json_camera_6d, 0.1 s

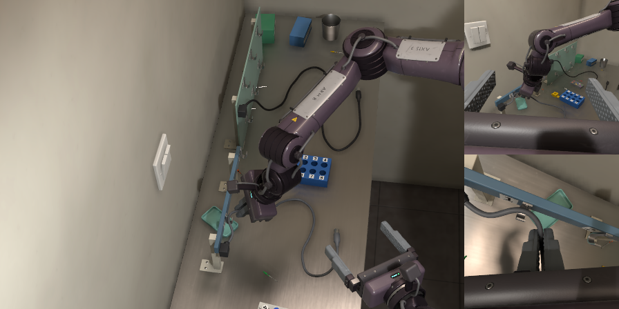R 21 133 1753, -41 41 82, -22 -91 35, 5. L 231 158 1353, -45 -62 64, 89 -33 31, 110. Camera 2381, -7 -63 -77
{"right": {"position": [0.021, 0.133, 1.753], "rotation": [-0.887, 0.034, -0.460, -0.217, -0.911, 0.350], "gripper": 0.005}, "left": {"position": [0.231, 0.158, 1.353], "rotation": [-0.017, -0.710, -0.704, 0.892, -0.329, 0.310], "gripper": 0.110}}

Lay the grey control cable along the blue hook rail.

{"right": {"position": [0.017, 0.131, 1.753], "rotation": [-0.895, 0.032, -0.445, -0.200, -0.921, 0.334], "gripper": 0.000}, "left": {"position": [0.231, 0.157, 1.353], "rotation": [-0.015, -0.710, -0.704, 0.892, -0.328, 0.311], "gripper": 0.110}}
